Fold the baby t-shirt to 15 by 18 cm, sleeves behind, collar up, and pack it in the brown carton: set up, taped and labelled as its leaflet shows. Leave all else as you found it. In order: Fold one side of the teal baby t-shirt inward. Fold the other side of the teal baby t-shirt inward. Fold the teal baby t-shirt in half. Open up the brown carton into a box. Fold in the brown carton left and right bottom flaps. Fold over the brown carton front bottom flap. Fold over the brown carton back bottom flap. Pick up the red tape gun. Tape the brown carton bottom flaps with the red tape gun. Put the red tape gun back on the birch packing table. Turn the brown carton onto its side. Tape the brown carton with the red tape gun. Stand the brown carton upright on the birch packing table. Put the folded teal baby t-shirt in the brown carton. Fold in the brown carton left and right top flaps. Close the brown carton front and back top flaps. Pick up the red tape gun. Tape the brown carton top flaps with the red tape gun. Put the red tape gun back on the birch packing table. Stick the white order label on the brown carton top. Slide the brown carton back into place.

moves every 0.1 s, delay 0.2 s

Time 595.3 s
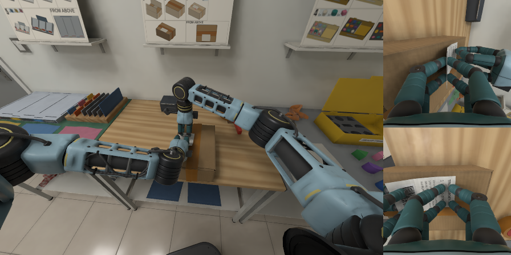C543 R494608360500600500514500599004t519490631i519510631m481510631r481490631e557563317 L491605340511557581508418557000t519505630i519494630m481495630r481506630e415546284 E486543

R500504499
R500503498
hold
hold
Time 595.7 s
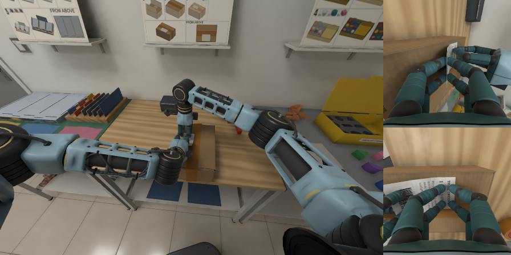C543 R494609360500600500514500599004t519490631i519510631m481510631r481490631e557564317 L491605340511557581508418557000t519505630i519495630m481495630r481505630e415546284 E486543

Lt500490495i500516492m500514493r500486493
Lt500497499i500506498m500505498r500495498
R500502499 Lt500501500i500499500m500499500r500501500
Lt500503500i500497500m500497500r500503500
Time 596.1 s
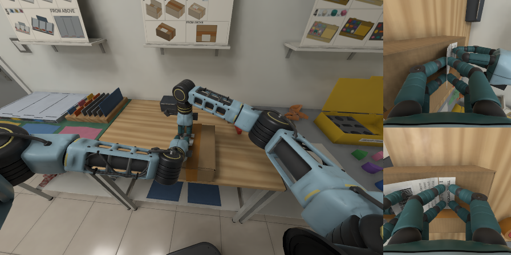C543 R494610360500600500514500599005t519490631i519510631m481510631r481490631e557564317 L491605340511557581508418557000t519505630i519494630m481494630r481506630e415547284 E486543

Lt500505500i500495500m500495500r500505500
Lt500509500i500491500m500492500r500508500
Lt500507500i500491500r500506500
Lt500504500i500492500m500496501r500504501
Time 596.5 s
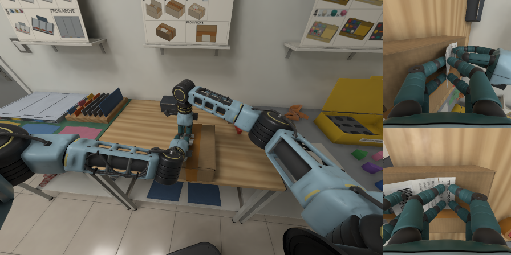C543 R494610360500600500514500599004t519490631i519510631m481510631r481490631e557564317 L491605340511557581508418557000t519508631i519492631m481491630r481509630e415547284 E486543

Li500494500
Rr500499500
R500503499 Li500499500
hold
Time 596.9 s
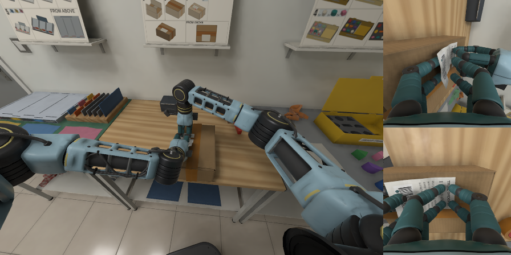C543 R494610360500600500514500599004t519490631i519510631m481510631r481490631e557564317 L491605340511557581508418557016t519515631i519482631m481485631r481515631e415547284 E486543

Li500501500
Rm500501500 Li500502500
Ri500501501 Li500502500
Li500502500
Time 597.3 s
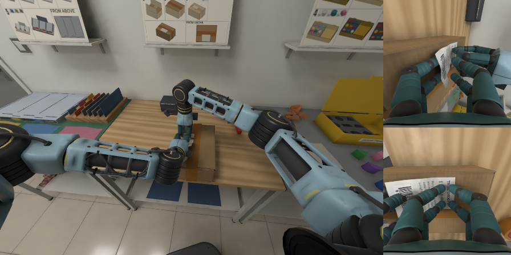C543 R494610360500600500514500599004t519490631i519510631m481510631r481489631e557564317 L491605340511557581508418557017t519515631i519481631m481485631r481515631e415547284 E486543

Rt500500501 Li500502500
Li500502500
Rt499500501 Li500502500
hold
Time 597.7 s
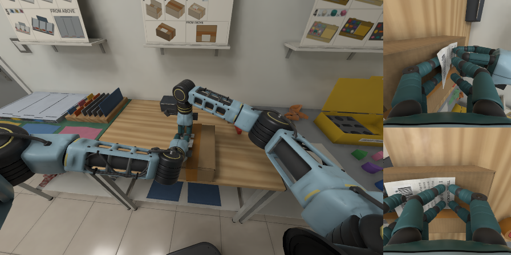C543 R494610360500600500514500599004t519490631i519510631m481510631r481489631e557564317 L491605340511557581508418557015t519515631i519484631m481485631r481515631e415547284 E486543

Rr500500501
Rr500501500 Li500501500
R501503499500500499500i500501501 L499500497
L499500494
